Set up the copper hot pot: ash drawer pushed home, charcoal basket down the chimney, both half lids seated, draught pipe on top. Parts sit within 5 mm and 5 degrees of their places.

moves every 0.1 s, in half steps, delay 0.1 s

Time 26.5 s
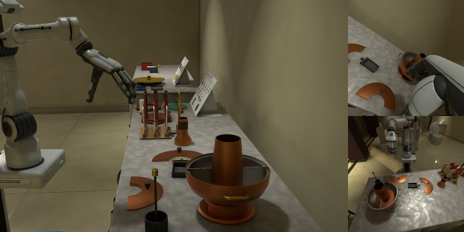C516 R438574573499600500600501495136t521485675i530648677m506649678r482650673l460647646e318525623

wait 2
Ri501500500m501500500r500485502l500497502
Ri503500500m502500500r501441491l502469509
Ri503500500m503500500r502417458l509424494
Rr503431425l510415454
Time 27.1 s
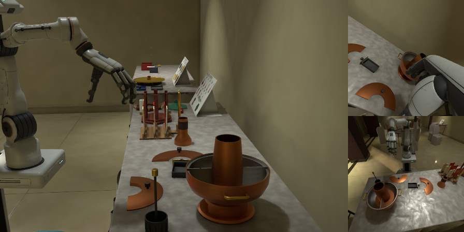C516 R438574573499600500600501495136t521485675i533648677m508649678r483587660l464607655e318525623

Rr502470436l506447436
Rl501486452
R500500500r501500492l500501482
Ri501498501r501500497l501502492
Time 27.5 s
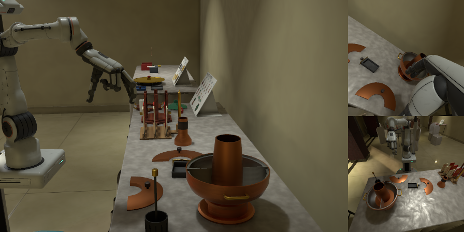C516 R438574573499600500600501495136t521484675i533648677m509649678r486557596l469554590e318525623

R510512507t500506501i501491501m500494500
R525530520497500500500t500511502i500486501m500488500
R542550532493502501500t500512501i500489500m500488500
R554564542489502500500t500512500i500490499m500488500
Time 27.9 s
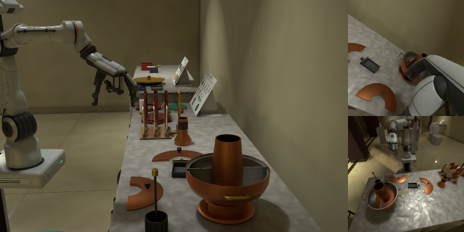C516 R442579576499600498600501495124t521493677i533636678m509640678r486557594l470555585e318525622

R563570548487502498500t500510500i500496500m500489500
R565570551486502500500t500504500i500495500m500495500
R565568551486502500500i500499500m501500500
R565570554487502498500t500509500i500494500m500497500r500501498l500500498
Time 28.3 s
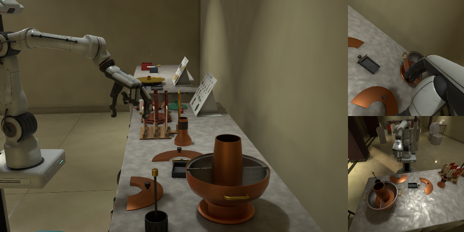C516 R456594586497599488600502493104t522503677i534628678m509629678r486557594l470555585e323525619

R564568552487500498500t500502500i500499500m500497500r499500500l500500499
R564568552487498498500t500506500i500496500m500495500r500500499
R565570551489500497500t500498500i500502500m500499500r500500501
R565570551489500497500m500501500
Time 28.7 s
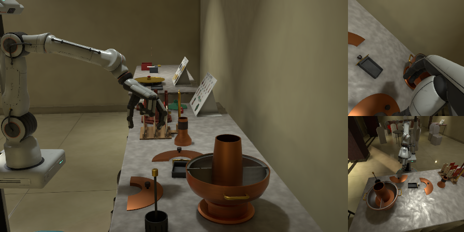C516 R470610597496598478600502492096t522508677i533625678m509626678r486557593l470555584e335525617

R565570551490498498500i500502500
R564570549493498498500
R563572548494500497500
R561572547493500496500
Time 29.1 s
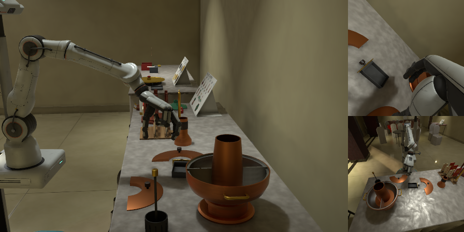C516 R484625608495596472600502492099t521507677i534627678m509627678r486557594l470555584e353528618

R560574545493500496500
R560574545494500497500
R558576544496500498500
R556574538497500497500
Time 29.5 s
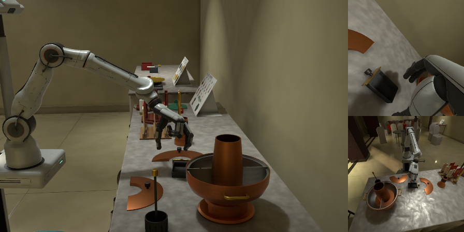C516 R499644620495594467600502491099t521506677i534627678m509627678r486557594l470555584e375539625

R542566529
R524554516499500496500
R508532506
hold
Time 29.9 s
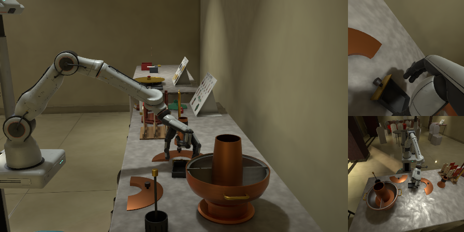C516 R505657624496594466600501491099t521506677i534627678m509627678r486557594l470555584e384546628

R500498497
hold
hold
hold
hold
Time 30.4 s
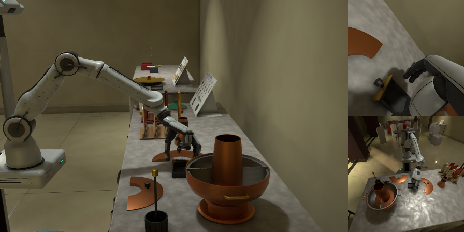C516 R506657624497594466600500491099t521506677i534627678m509627678r486557594l470555584e383546628

R497496497
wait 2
R497500500t500499500m500499500
R497508500500498500500t500504500i500495500m500495500
R496520501t500504500
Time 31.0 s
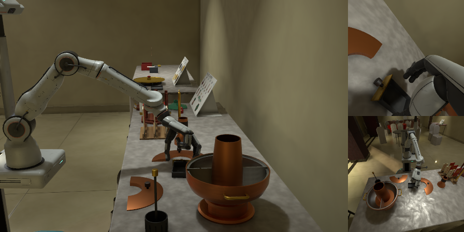C516 R505657624497594466600500491099t521506677i534627678m509627678r486557594l470555584e383546627

R496532501497498500500i500495500m500495500
R499538501t500503500i500495500m500495500
R499532499t500503500i500495500m500495500
R499518499t500503500i500495500m500495500
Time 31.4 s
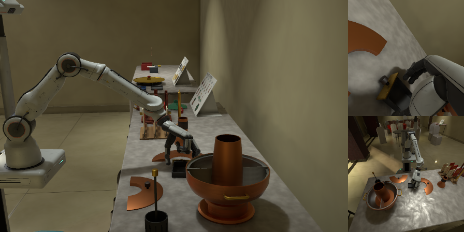C516 R505665624497593465600501493087t522511677i533619678m509620678r486557594l470555584e386548628

R499508499t500503500i500495500m500495500
Rt500503500i500495500m500495500
Rt500504500i500495500m500495500
Rt500504500i500495500m500495500
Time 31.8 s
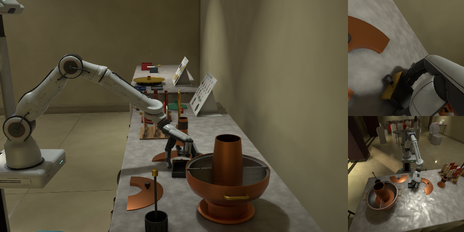C516 R505666624497594465600500493077t522515677i533613678m509613678r486557594l470555584e387549628

Rt500504500i500495500m500495500
Rt500504500i500495500m500495500
Rt500504500i500501500m500500499
Rt499500500i500499500m500499500
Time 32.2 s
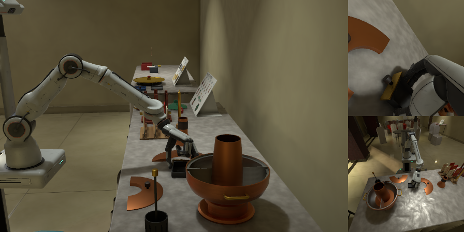C516 R505666624497594465600500493069t522519677i534609678m509609678r486557594l470555584e387549628

Rt500511499i500494499m500494499r500500498l501500499
Rt501523496i499487498m500488497r500500496l501501496
Rt502532494i499484497m500485496r500500496
Rr500500496l501501496
R499494499t502533494i498483497m499483496r500500496l501501497
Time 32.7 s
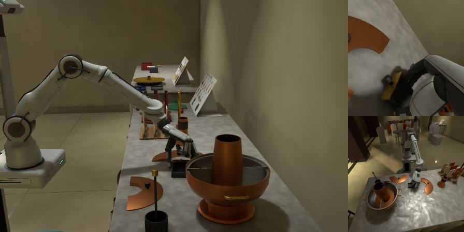C516 R505667624497594465600500493064t522522676i534607678m509607678r486557589l470556580e387549628

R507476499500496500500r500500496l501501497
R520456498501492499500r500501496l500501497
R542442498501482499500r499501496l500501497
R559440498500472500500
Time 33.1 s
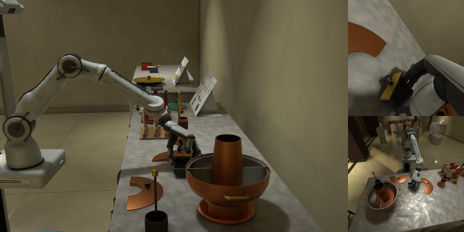C516 R510659624500594465600500500064t522521677i533606678m509606678r486558584l470558576e386548627

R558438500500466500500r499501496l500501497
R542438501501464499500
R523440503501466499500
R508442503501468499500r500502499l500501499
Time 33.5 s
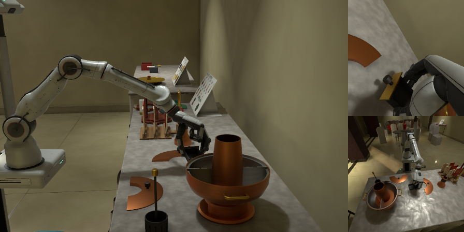C516 R521647625508593465597501526064t522521677i533606678m509606678r486558580l469559573e387549624

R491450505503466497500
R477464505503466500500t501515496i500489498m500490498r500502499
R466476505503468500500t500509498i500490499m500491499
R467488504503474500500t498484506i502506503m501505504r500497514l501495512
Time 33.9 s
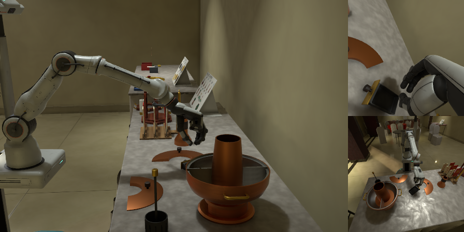C516 R519639626516593468588501547008t524557670i532586674m508586673r486560580l469560572e383545621

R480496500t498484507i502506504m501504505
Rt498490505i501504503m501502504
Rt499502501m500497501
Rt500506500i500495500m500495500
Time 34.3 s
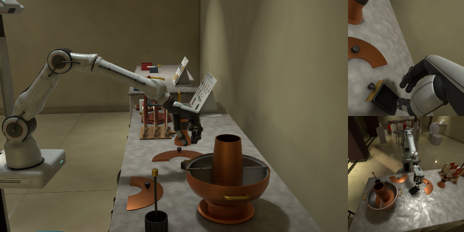C516 R516638627519594470584500554023t521544676i534590678m509588678r486557593l469555584e380542619

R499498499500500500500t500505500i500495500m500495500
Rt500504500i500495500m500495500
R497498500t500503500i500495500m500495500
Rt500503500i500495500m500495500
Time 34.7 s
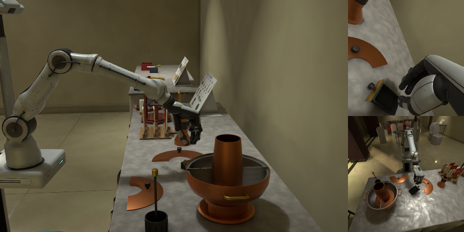C516 R516638627519594470584500554010t521551676i534583678m509581678r486557594l469555584e380542619

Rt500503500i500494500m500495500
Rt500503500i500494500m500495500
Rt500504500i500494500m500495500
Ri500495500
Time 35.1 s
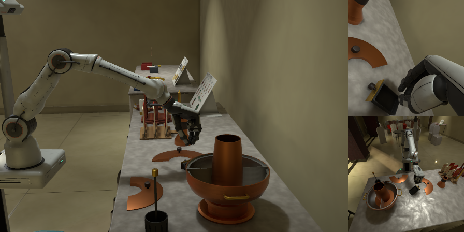C516 R515638627519594470584500554000t522555676i534576679m509575678r486557594l469555584e380542619

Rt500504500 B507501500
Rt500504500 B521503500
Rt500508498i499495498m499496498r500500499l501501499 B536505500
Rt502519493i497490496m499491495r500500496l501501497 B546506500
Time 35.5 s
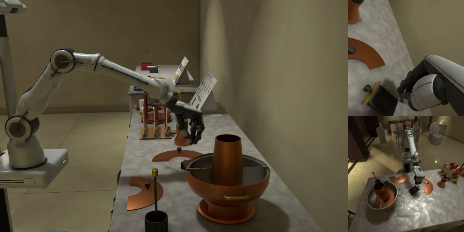C516 R521637627519594470584500554000t522558677i534573679m509573678r486557594l469555584e384542620

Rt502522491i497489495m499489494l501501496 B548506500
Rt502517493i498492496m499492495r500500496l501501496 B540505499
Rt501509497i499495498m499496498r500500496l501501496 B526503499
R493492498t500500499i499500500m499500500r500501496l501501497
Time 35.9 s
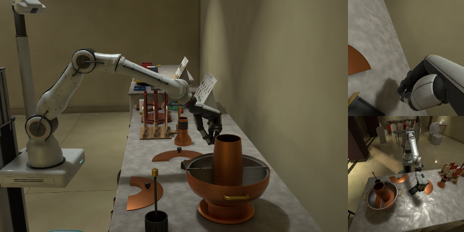C516 R541638628518594470584501554000t521561675i534572677m508571677r486557589l470556580e403542621

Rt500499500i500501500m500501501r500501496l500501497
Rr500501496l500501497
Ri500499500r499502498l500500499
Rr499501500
